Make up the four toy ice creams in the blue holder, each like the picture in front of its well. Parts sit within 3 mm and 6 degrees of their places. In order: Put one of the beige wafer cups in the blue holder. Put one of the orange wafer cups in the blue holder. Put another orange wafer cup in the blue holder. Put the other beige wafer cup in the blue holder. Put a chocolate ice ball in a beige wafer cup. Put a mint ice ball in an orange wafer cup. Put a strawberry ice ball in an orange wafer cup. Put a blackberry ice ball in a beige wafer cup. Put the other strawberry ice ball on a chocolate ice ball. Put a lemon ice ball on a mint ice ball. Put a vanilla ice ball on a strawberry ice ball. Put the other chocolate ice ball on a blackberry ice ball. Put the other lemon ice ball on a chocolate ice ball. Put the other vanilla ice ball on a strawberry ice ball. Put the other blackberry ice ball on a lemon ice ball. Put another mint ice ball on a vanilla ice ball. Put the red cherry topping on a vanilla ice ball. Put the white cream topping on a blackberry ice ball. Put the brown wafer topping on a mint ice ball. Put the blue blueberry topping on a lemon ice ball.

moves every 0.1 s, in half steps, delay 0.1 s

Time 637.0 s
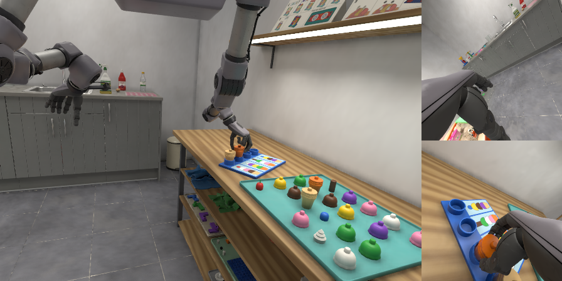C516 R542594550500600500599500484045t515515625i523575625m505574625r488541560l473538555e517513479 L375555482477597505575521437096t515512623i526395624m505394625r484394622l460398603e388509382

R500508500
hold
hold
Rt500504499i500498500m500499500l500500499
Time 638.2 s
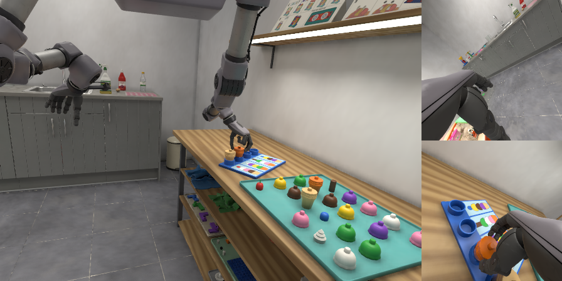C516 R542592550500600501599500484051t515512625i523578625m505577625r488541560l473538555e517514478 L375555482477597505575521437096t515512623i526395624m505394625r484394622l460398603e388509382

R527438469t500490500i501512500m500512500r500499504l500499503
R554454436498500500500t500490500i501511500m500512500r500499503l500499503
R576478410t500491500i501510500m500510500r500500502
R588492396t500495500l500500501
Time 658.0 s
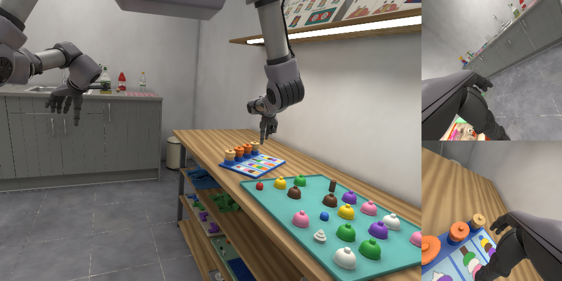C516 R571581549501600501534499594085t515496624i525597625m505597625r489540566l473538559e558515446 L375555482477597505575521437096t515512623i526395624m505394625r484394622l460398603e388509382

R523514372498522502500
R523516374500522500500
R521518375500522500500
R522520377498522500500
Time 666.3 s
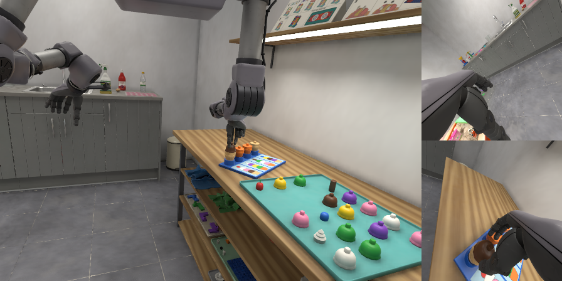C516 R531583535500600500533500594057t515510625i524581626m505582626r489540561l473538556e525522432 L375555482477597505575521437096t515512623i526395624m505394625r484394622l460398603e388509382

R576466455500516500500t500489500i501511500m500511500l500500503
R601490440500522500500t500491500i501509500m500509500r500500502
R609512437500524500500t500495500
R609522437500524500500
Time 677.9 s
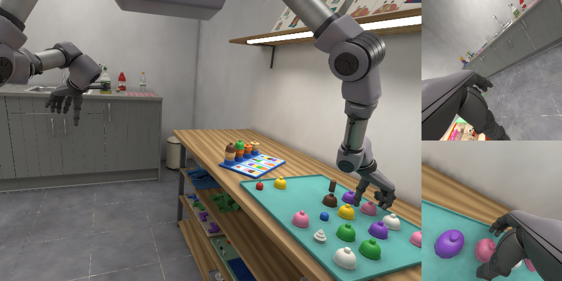C516 R643603446500600500600500501073t515502625i524591626m505590625r489540566l473538559e582492409 L375555482477597505575521437096t515512623i526395624m505394625r484394622l460398603e388509382

R500508500t500509500i499491500m500489500
Rt500509500i499490500m500489500
R500502500t500509500i499494500m500495500
Rt500508500i499494500m500496500
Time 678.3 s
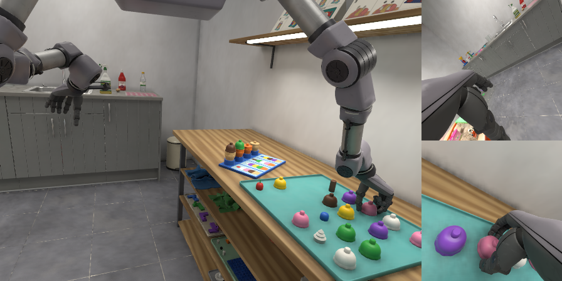C516 R643606446500600500600500501048t515514625i523579626m505576625r489540566l473538559e581495411 L375555482477597505575521437096t515512623i526395624m505394625r484394622l460398603e388509382

Rt500501499i500497499m500498499
Rt501503499i500496499m500496499r500500498l500500498
Rm500497499r500500497
Rt501507499i500496499m500496499r500500497l500500497
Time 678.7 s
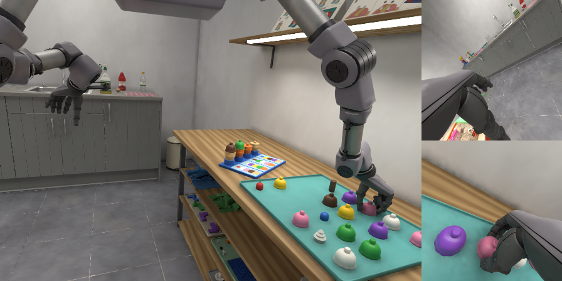C516 R643606446500600500600500501042t515516625i523573626m505572625r489540565l473538559e580495411 L375555482477597505575521437096t515512623i526395624m505394625r484394622l460398603e388509382

R500496500r500500497
R500482500
R502464502r500501498l500501498
R501438504
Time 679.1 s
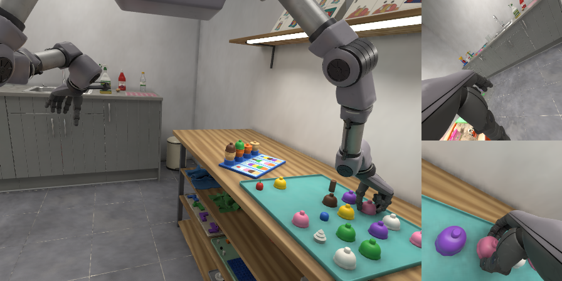C516 R642606446500600500600500501041t515516624i523573625m505571625r489540562l473538556e582493410 L375555482477597505575521437096t515512623i526395624m505394625r484394622l460398603e388509382

R490420514
R463430547500498500500
R437452582500496500500
R422470602500496502500
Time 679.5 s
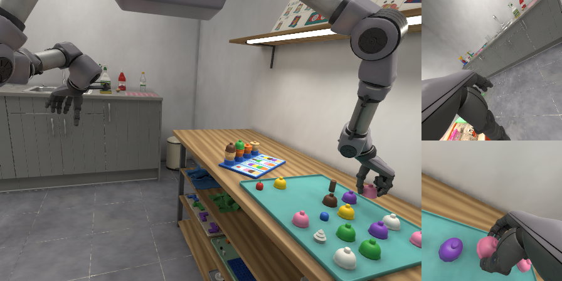C516 R640590450501600500600499502041t515516624i523573625m505571625r488541560l473539554e592478406 L376555481477597505575520437096t515512623i526395624m505394625r484394622l460398603e388509382

R421476607500496502500
R424478602500496500500
R420478605500494500500
R420480605
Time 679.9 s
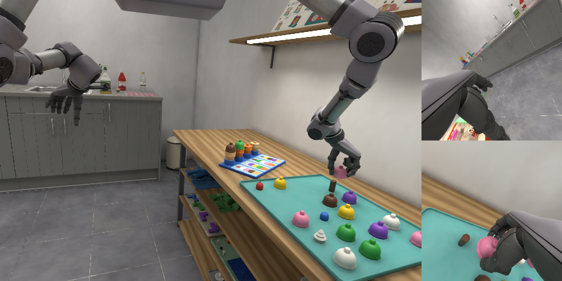C516 R625585470500600500600500505041t515516624i523573625m505571625r488541560l473539554e592481411 L375555482477597505575521437096t515512623i526395624m505394625r484394622l460398603e388509382

R424482602500496500500
R423482606500494500500
R421482607500494500500
R421484607500496500500
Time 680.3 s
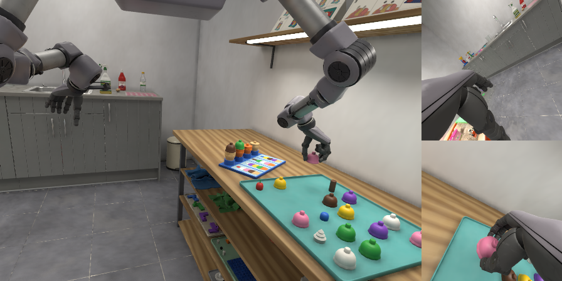C516 R606580495500600500600500509041t515516624i523573625m505571625r488541560l473539554e582496418 L375555482477597505575521437096t515512623i526395624m505394625r484394622l460398603e388509382

R422486604500496500500
R420484605500496500500
R420484605500496500500t499506499i500497500r500500499
R422488604500494500500
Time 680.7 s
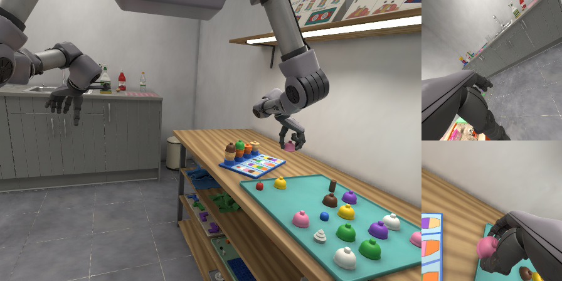C516 R589576518500600500599500512041t515516624i523573625m505571625r488541560l473539554e564513434 L375555482477597505575521437096t515512623i526395624m505394625r484394622l460398603e389509382

R422488604502494500500
R421488607502496500500
R422490602500496500500
R427492597500496500500
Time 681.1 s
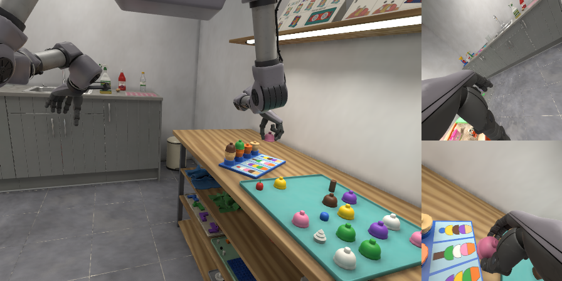C516 R572574541500600500599500515041t514516624i523573625m505571625r488541559l473539554e544519455 L375555482477597505575521437096t515512623i526395624m505394625r484394622l460398603e389509382

R434496588502496500500
R447504570t502506500
R460510551500498502500
R479512530
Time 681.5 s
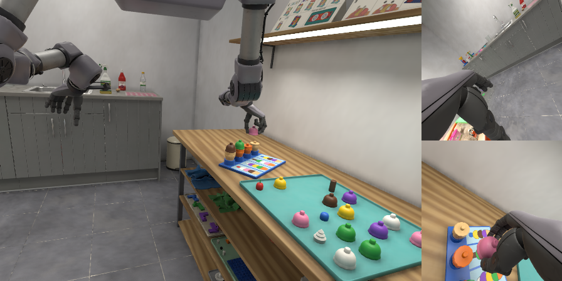C516 R557573560500600500598500518041t514516624i523573626m505571625r488541559l473539554e529516474 L375555482477597505575521437096t515512623i526395624m505394625r484394622l460398603e388509382

R489512516502498500500
R495508507
hold
hold
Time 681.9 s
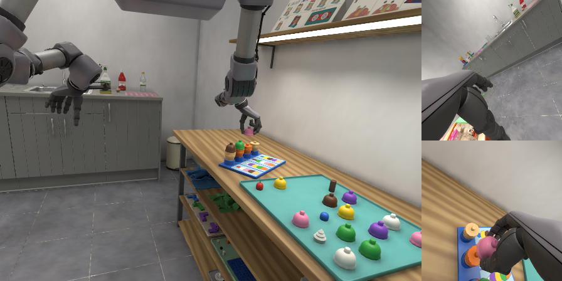C516 R554575564500600500598500519041t515516625i523573626m505571625r488541559l473539554e526514479 L375555482477597505575521437096t515512623i526395624m505394625r484394622l460398603e388509382

hold
R500502500
hold
R500500500
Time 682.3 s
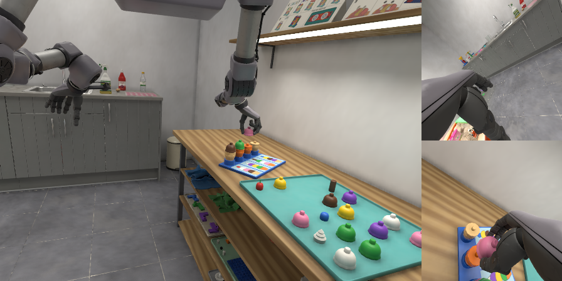C516 R554576564500600500598500519041t515516625i523573626m505571625r488541559l473539554e526514479 L375555482477597505575521437096t515512623i526395624m505394625r484394622l460398603e388509382

hold
hold
R504522499
R506544497t499506499
R504546497
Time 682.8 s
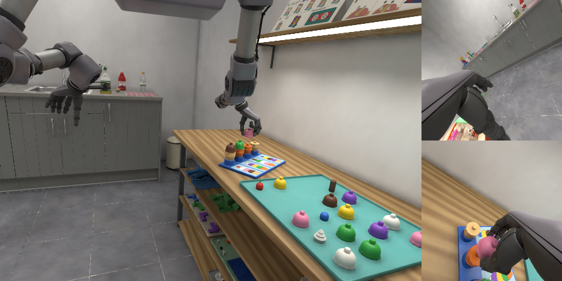C516 R554579564500600500598500519041t515516625i523573626m505571625r488541559l473539554e526514479 L375555482477597505575521437096t515512623i526395624m505394625r484394622l460398603e388509382

R502538500
R500528502500500500500
R500520500
R500516500
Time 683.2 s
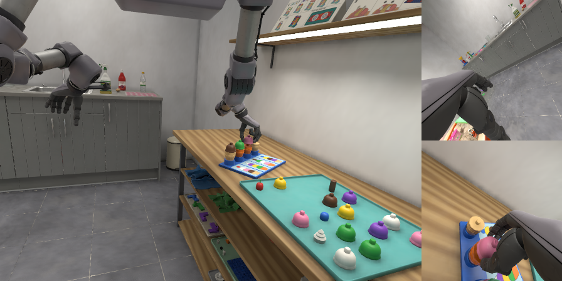C516 R555587564500600500598500519041t514516624i523573626m505571625r488541559l473539554e525512482 L375555482477597505575521437096t515512623i526395624m505394625r484394622l460398603e388509382

R500514500
R500512500
R500508500t502506500
hold
